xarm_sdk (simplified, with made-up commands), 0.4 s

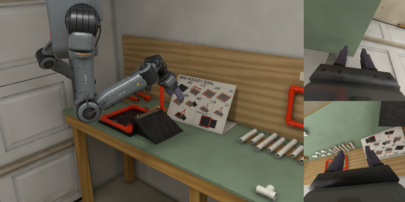R 429 -86 357, 52 22 -83, -39 92 0, 64. L -28 617 100, -28 38 -88, -80 -60 0, 40. Base. Camera 59 -1464 873, 17 92 -36, 98 -20 -4
right.set_servo_cartesian([428.7, -86.4, 356.7, -180.0, 34.3, -157.1])
right.set_gripper_position(579)
left.set_servo_cartesian([-27.7, 617.3, 99.7, -179.9, 28.6, -53.4])
left.set_gripper_position(365)
base.move(0.0, 0.0, 0.0)

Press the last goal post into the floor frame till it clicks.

right.set_servo_cartesian([429.1, -86.5, 356.9, -180.0, 34.3, -157.1])
left.set_servo_cartesian([-27.3, 617.2, 99.7, -180.0, 28.5, -53.4])
base.move(94.5, 76.0, -0.9)
